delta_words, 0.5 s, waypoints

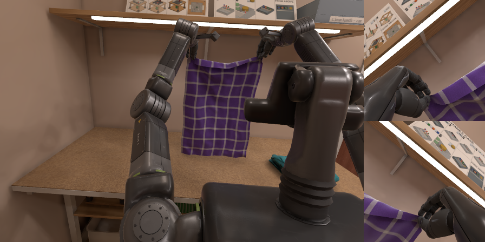R 357 -46 870, -3 75 67, -3 -67 75, 0, tips 17 43 122, 21 57 125, 4 56 124, -13 53 121, -28 55 109. L 51 -24 884, 9 75 66, -10 67 -74, 0, tips 15 -44 121, 21 -58 125, 4 -56 124, -13 -53 122, -28 -55 109. Base. Camera 510, 2 31 95, 100 -6 0

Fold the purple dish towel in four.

R right 1 down 31 near 46 tipnear 4t500509496i499492497m500498499r500500500l500501500 L down 30 near 46 tipnear 4t501492497i500507498m500502499r500500500 B500500500
